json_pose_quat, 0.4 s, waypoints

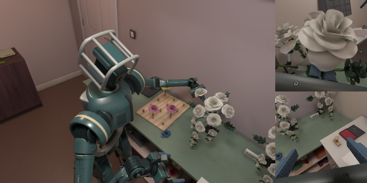R 439 -176 412, 63 59 -51, 68 -73 0, 110. L 494 462 326, 56 -83 1, -72 -49 -49, 4. Base. Camera 451 -627 1147, -31 73 -61, 92 40 2
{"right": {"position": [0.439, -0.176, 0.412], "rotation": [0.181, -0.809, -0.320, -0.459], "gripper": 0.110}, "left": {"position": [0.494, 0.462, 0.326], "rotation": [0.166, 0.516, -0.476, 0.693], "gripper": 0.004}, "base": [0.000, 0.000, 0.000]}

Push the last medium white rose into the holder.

{"left": {"position": [0.500, 0.448, 0.332], "gripper": 0.000}}
